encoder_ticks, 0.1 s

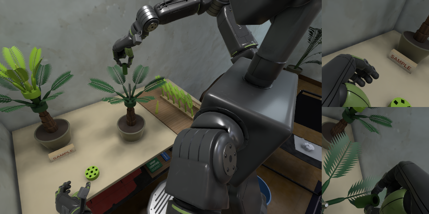R joints 131 19 -120 97 94 -51 45, 521 -19 417, 8 -15 -98, 86 51 -1, 8, tips 16 31 124, 15 63 125, 7 44 65, -10 42 57, -22 41 53. L joints -36 53 2 105 -3 -5 119, 394 375 87, 52 -63 -58, -77 -64 0, 58, tips 15 -11 124, 21 -83 126, 4 -83 125, -13 -84 122, -28 -85 109. Torso joints 449. Base. Camera 28 416 745, 40 -64 -66, -80 -60 9
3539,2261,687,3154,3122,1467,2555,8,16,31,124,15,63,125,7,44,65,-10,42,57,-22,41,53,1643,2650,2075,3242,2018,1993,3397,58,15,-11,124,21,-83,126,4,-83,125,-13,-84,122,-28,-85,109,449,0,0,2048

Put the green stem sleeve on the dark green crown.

3556,2254,689,3192,3111,1465,2601,0,16,37,123,16,57,124,7,45,65,-10,42,57,-21,41,53,1643,2649,2074,3241,2017,1994,3396,58,15,-10,124,22,-83,125,4,-83,125,-12,-84,121,-28,-85,109,449,0,0,2048
